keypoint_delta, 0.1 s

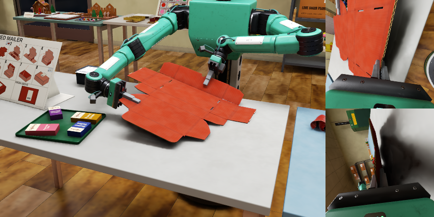R -100 488 1205, 87 24 -43, -21 97 12, 3. L 203 494 1459, -45 76 -47, 22 60 77, 3. Base. Camera 567, 0 39 92, 100 0 0

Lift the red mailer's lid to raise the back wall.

R504484500501504503501495498 L501500500497498498499504504 B500500500
